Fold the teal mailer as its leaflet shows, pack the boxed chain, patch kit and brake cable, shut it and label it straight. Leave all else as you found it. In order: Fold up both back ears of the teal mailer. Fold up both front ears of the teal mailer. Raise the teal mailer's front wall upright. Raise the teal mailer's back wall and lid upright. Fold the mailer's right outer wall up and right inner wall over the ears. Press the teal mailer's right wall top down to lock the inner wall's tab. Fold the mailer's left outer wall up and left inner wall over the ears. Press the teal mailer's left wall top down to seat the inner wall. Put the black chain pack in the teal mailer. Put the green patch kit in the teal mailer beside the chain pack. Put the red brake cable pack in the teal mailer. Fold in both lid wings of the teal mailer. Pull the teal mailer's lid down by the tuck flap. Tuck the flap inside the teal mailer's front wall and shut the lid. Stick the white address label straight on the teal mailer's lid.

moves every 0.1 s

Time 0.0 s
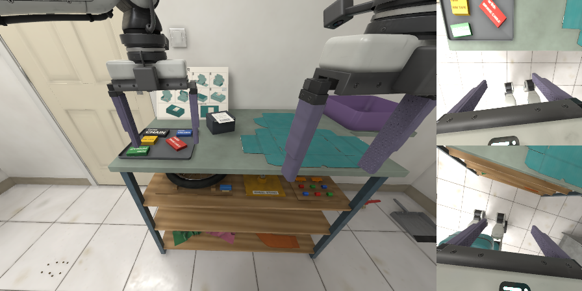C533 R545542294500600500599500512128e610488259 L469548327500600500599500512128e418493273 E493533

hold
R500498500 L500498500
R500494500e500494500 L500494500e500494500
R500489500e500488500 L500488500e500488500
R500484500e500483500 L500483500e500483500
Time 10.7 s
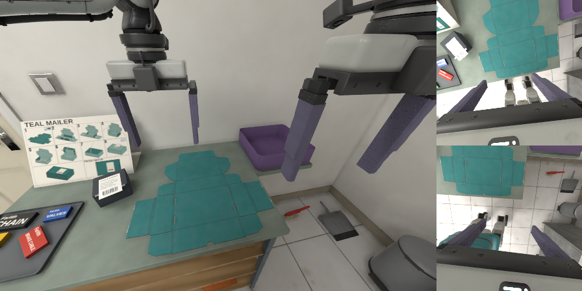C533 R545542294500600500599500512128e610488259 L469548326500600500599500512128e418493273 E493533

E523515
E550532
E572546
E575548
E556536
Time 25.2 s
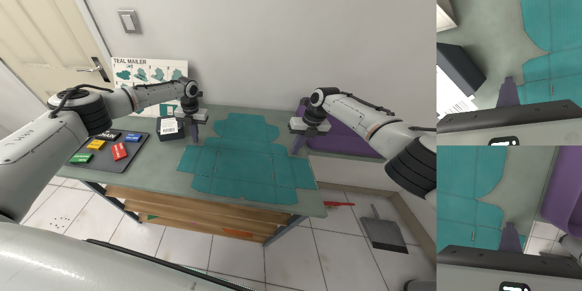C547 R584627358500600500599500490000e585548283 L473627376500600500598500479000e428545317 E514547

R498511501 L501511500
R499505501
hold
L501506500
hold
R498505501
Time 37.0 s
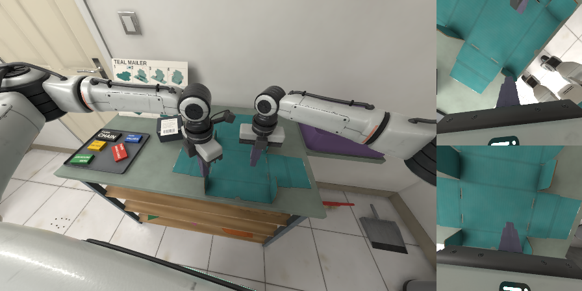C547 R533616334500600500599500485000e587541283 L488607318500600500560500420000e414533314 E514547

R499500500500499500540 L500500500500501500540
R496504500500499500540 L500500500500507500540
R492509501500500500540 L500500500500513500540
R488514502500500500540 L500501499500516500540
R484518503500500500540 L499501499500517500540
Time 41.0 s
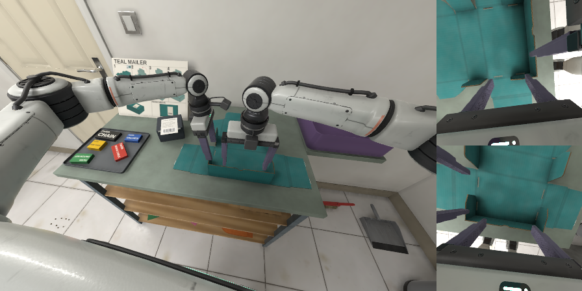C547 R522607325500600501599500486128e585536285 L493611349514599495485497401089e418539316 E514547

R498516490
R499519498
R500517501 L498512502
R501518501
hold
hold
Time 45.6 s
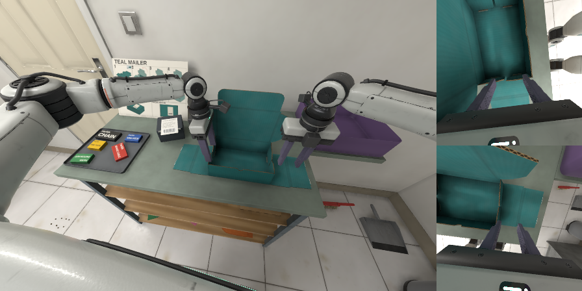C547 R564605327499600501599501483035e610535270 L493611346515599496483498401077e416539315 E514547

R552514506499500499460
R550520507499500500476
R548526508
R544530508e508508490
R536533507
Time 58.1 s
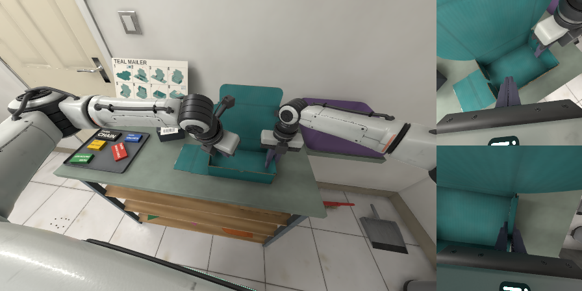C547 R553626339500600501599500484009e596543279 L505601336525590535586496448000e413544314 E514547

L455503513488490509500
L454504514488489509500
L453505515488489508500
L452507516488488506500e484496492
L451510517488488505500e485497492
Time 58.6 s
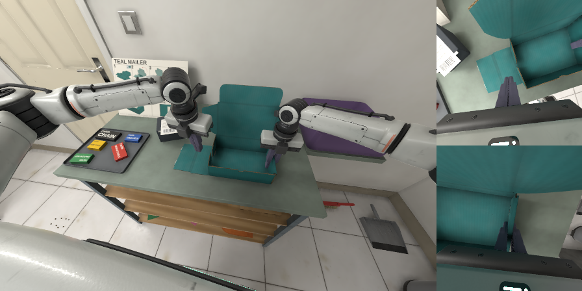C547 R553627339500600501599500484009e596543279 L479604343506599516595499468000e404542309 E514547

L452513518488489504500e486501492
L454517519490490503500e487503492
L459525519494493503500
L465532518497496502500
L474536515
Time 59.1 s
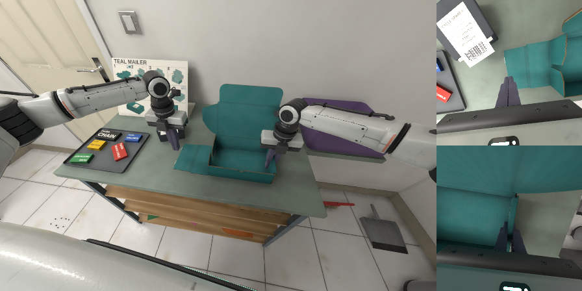C547 R553626339500600501599500484009e596543279 L455615353500600500599500483000e397544305 E514547

L483536512
L492530507
L500521502
L506511500
L509505499
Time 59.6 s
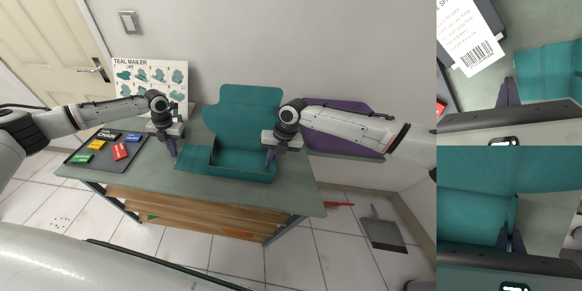C547 R553626339500600501599500484009e596543279 L451628356500600500599500483000e398549305 E514547

L510502500
L509502500
L507500500
L505499500499500498500
L505496500498500492500
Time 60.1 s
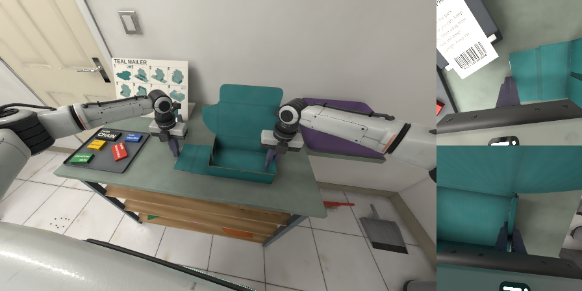C547 R553626339500600501599500484009e596543279 L453628356500600500599500484000e399550305 E514547

L505493499497500485500
L506491499497500481500
L507491500497500481500e483498487
L508491500497501481500
L510490500497501481500
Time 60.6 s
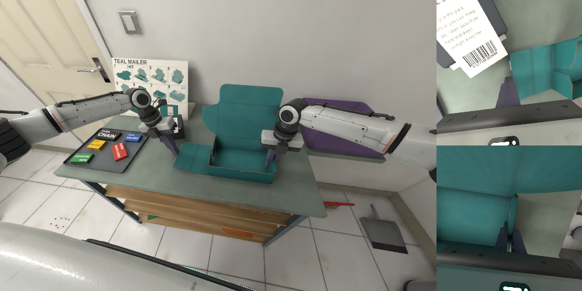C547 R553626339500600501599500484009e596543279 L454624355530595495594469484000e390549299 E514547

L512490499497500481500
L515489499497500482500
L522488497498500487500
L529486496499500493500
L529483496500501503500
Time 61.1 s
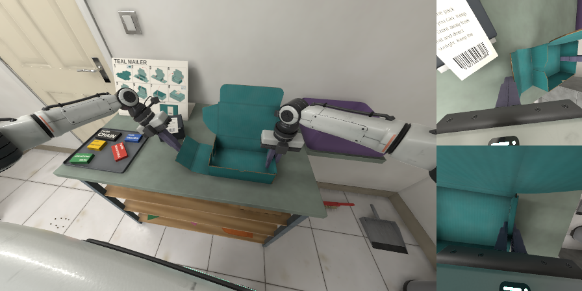C547 R553626339500600501599500484009e596543279 L462617354553584492583446486000e388552296 E514547

L524480497501501512500
L520479497502500516500
L517479498503500517500
L514480498503500517500
L511483499502500515500
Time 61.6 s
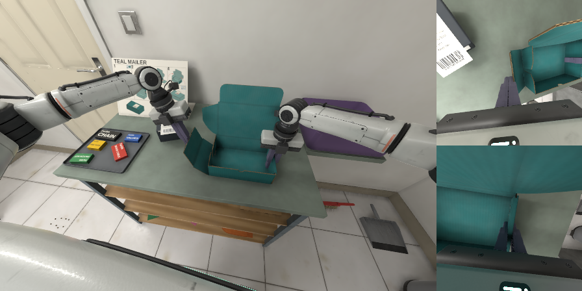C547 R553626339500600501599500484009e596543279 L472606352528596496595472484000e397544305 E514547

L506490500501500508500
hold
L500500501500500500500
hold
hold
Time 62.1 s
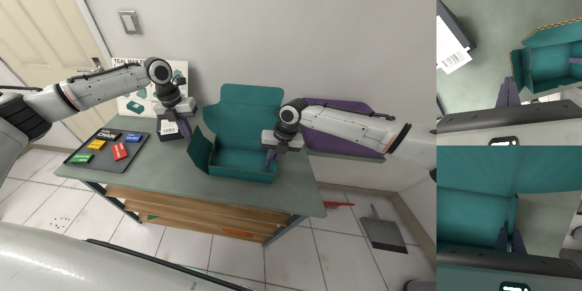C547 R553626339500600501599500484009e596543279 L473603352520598497597479484000e401542308 E514547

L510500500499500494540
L521500498498500488540e497503498
L527504497497500485540
L531508496497500485540
L532511495498500488540
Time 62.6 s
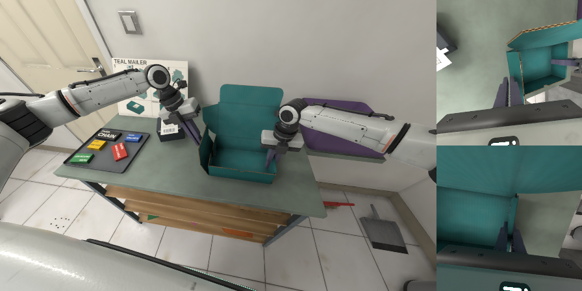C547 R553626339500600501599500484009e596543279 L484604350540591494590460485016e400546307 E514547

L532511495499500493540
L530513496499500497532
L529513496500501499500
L520514497501500506500
L510512499502500514500
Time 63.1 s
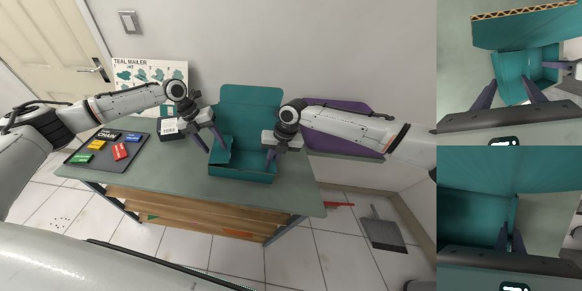C547 R553626339500600501599500484009e596543279 L499611348543590493589457485070e408550310 E514547

L504509500503500517500
L501508501503500518500
L499509502503500518500e530486511
L497510502503500517500e529488509
L494513503503500515500
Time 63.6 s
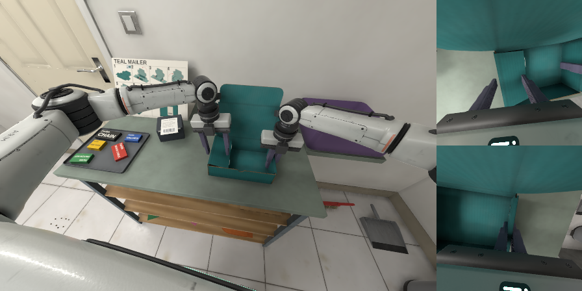C547 R553626339500600501599500484009e596543279 L499615348511599498598489483070e424544317 E514547

L491516503502500512500
L487517503501500507500
L484516503
L489510503
L496504501
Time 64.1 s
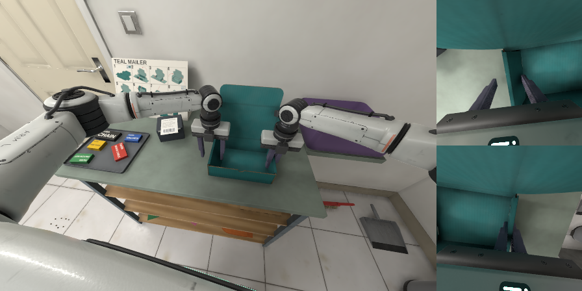C547 R553626339500600501599500484009e596543279 L494622349500600500599500483070e426546317 E514547

hold
hold
L499502501500500500460
L499502501500500500460
L500501501499500501460
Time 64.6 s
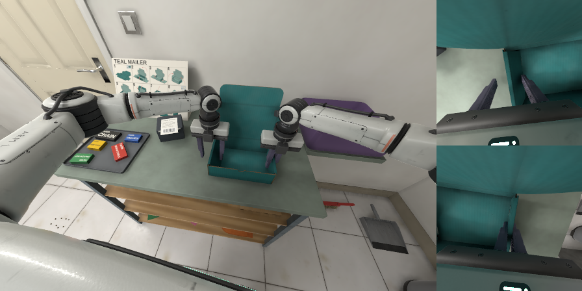C547 R553626339500600501599500484009e596543279 L493622349501600501599499483070e425546317 E514547

hold
L500501502500500500460
R501509498 L496501502501500501467
hold
hold
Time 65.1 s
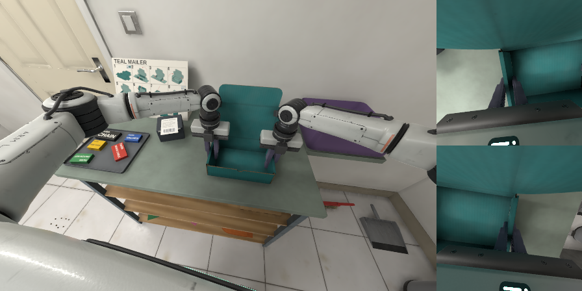C547 R552626339500600501599501484009e596543280 L494622349502600500599498483016e425546317 E514547

hold
L501503501500500501500
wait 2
R501505500499500500513
R501503501500500500500
R501502501
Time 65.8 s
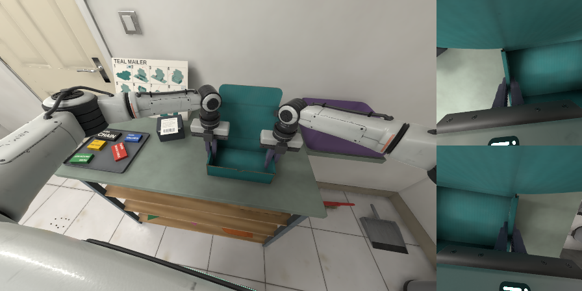C547 R552626339499600501599501484009e596543279 L493622349500600500599500484009e426546317 E514547

R501500501
R500491501
R499479501
R499465500
R497455500500499500500
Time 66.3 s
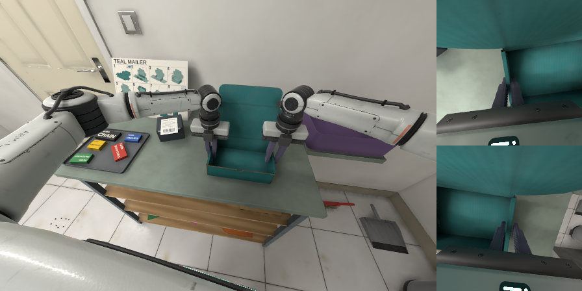C547 R552614339500600501599501484022e597539279 L493622349500600500599500484009e426546317 E514547

R487458499505496501500e505475497
R475468498511492502500e509481494
R465483497516487503500e509492494
R457494497520485503500
R453499496521484504500
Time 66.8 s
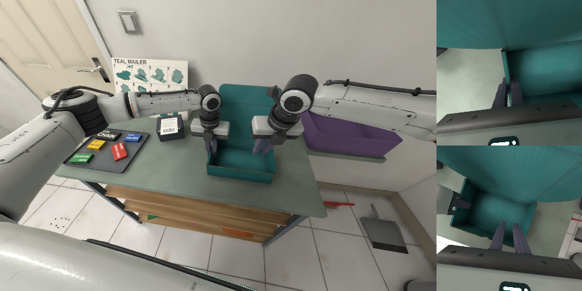C547 R534602338492596529600506506022e601531276 L493621349500600500599500484009e426546317 E514547

R451498496521483505500
R452498495522483505500
R452498495522484504500
R452497495521484504500e493513505 Le501501500
R453496494520484504500e492516505 Le501501500
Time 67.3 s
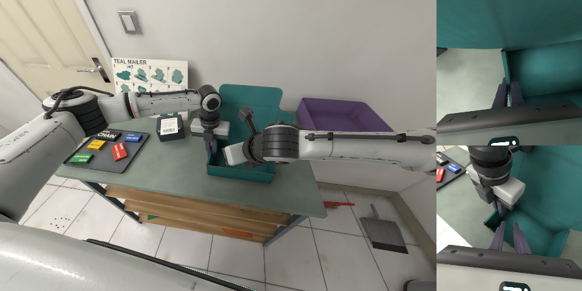C547 R507601334471576559592504540022e599537277 L493622349500600501599500484009e426546317 E514547

R461497494517487504500e493517504
R472498496513490503500
R486498499507495502500
hold
R500500501
hold
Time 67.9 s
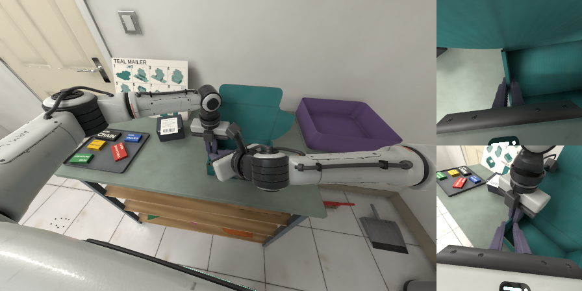C547 R497599333461564566586500551022e597543279 L493622349500600501599500484009e426546317 E514547

hold
hold
R500500500
hold
R500500500
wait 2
R498503506500499500493 L500505500499500500504
R494507511 L500507500
R491510515500500500500 L500509500
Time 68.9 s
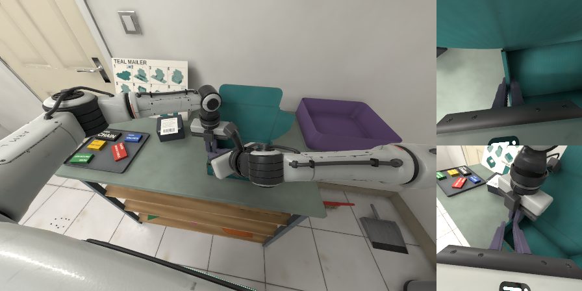C547 R495601336461564566586500551022e595544280 L493622349500600501599500484009e426546317 E514547

R491512517 L500512500
R494513512500500500493 L500514500
R498514506500500500494 L500515500
R500514503500500500496 L500515500499500500504
R500514502500500500497 L500515500
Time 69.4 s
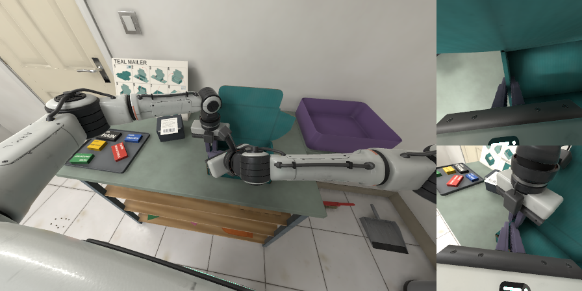C547 R492607340460564566586500551001e591549281 L493624350500600501599500484010e426547317 E514547

R500516501e498506500 L500514499
R502521502 L500515499
R502525502 L500515499499500501500
R502530502 L500515499
R503530502
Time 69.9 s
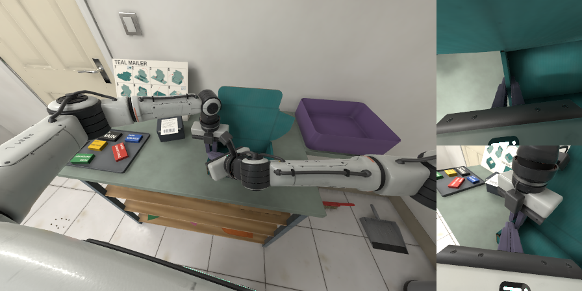C546 R492608341459560569586500551000e592552281 L493625350500600501599500484010e426548318 E514547

R503530503
hold
hold
hold
L500506500500500500500
L501501500
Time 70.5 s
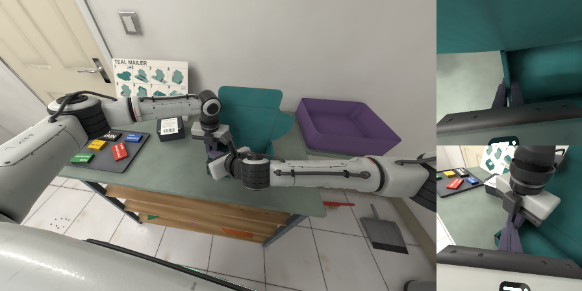C547 R492608342459559569586500551000e592552280 L493625350501600501599500484009e426548317 E514547

R502530496 L501500500
R502528495
R501519495
R502508494
R505493490e500482503
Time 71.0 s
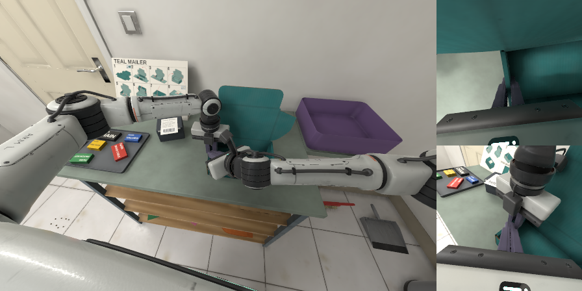C547 R493607340460561568586500551000e592551280 L493625349500600501599500484009e426548316 E514547

R508479483e506478500
R510476481499501499500e510481497 L500500500
R510485482e509487496 L500500500500501500500
R506494490e506495497 L501500504500504500500
R502499497 L502500507499507500500
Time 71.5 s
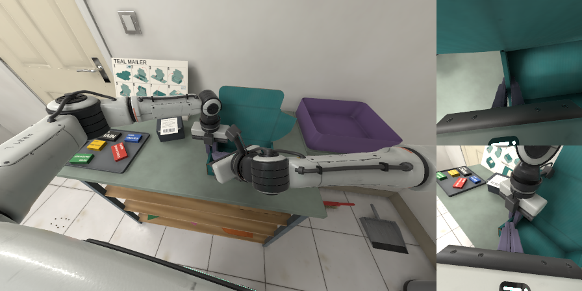C547 R497599331461564567587500550000e597543278 L493625349500600501598500481009e426548316 E514547

L502500505499505501500
hold
L501501500500501500500
hold
hold
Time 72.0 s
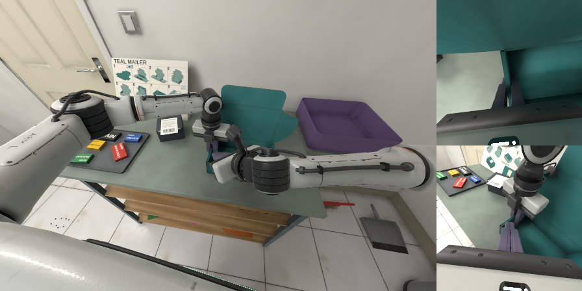C547 R497599331461564566586500550000e597543278 L494625351500600500597500476009e428548317 E514547

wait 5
L501501500500500500540
R501501500 L501501500500500500540
L500501499500500500540
L500499499500500500540
R501500503499503499500 L500488500500500501540
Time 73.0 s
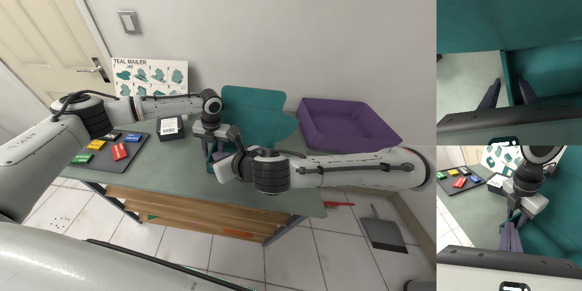C547 R497600331462564566587500550000e597543278 L494625350500600501597500477049e427548316 E514547

R504499505498505499500 L500475500500500501540
R511497503496503497500 L501459498499500500540e498477502
R519496499494500496500 L497449499500500500540
R527494497493497495500 L483454503502500500527
R531494496491495494500 L466467507503500499500
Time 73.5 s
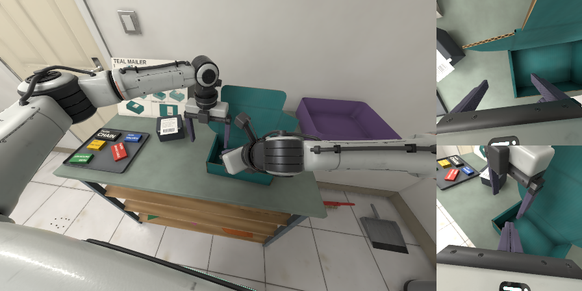C547 R507597332468573560587498549000e600537277 L489602351500600503597500476122e423537317 E514547

R533493496490495493500 L452483512504500499500
R534493496490495493500 L443495515506499499500
R534493495489495493500e515478485 L441500516506499499500e451500478
R535493495489496493500e512479486 L440501516506499499500e454499476
R535493495489495493500 L440501517506499499500e458501473
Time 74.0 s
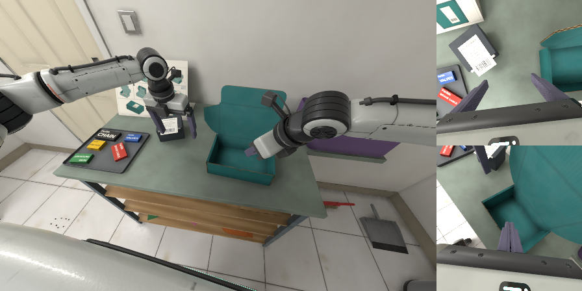C547 R527593329473587541582498557000e610525268 L457599360503599514598500478122e398536306 E514547

R535493494489495493500 L440501516506499499500e462502472
R535493495490495493500 L440501517507499499500e465502470
R535493495490494493500 L441501516507499499500e469502470
R535491495491493493500 L441500516507499499500e475501473
R535490496492493493500 L440500517507499499500
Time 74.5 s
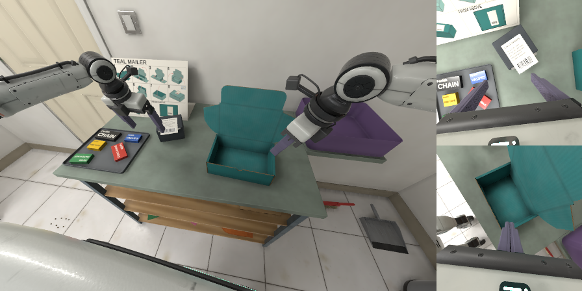C547 R547588327481596522574499567000e614521262 L424599369505596527598500479122e380537289 E514547

R535491496494492494500 L440500516507499499500
R535490497495491494500 L440500516506499499500
R535489498495490494500 L441500516507499499500
R534489498496490494500 L440500516507499499500
R534489498496490494500 L440500516507499499500
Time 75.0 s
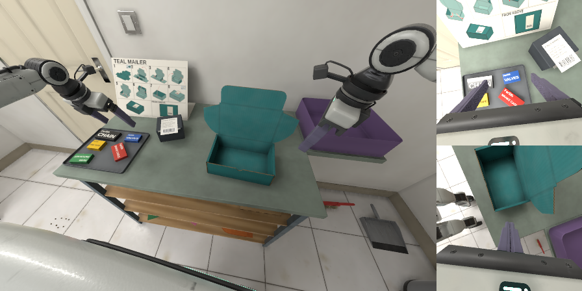C547 R566582325489599510561499579000e617519258 L390599378508592539598500481122e372538278 E514547

R535489498496489494500 L441500517507499499500
R534489498496489494500e501493496 L441503516507499499500
R532489498496490495500e501492495 L444508515507499500500
R528490499497492495500 L459526511505499500500
R524492499498493496500 L477542507503499500500
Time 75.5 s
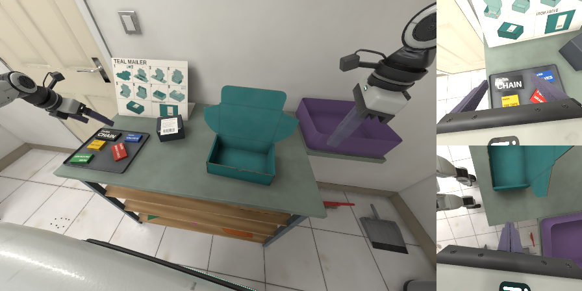C547 R583576324497600502545499589000e618517256 L362607385509587549598499482122e373540279 E514547

R517495500498495497500 L491540504
R511497500498497498500 L498528501e504505505
R507498499 L500515500
R503499499500499499500 L501507500
R501500500
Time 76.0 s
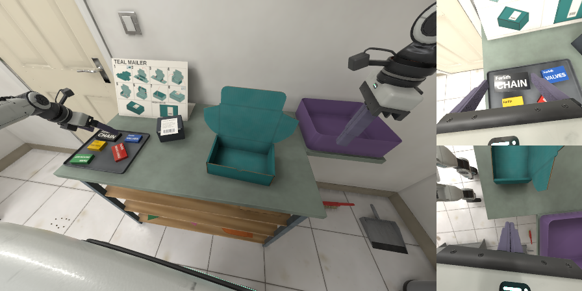C547 R588576324500600500540500592000e618516256 L361619386509586550598500483122e375544282 E514547

hold
hold
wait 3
L500499500
hold
R500500499
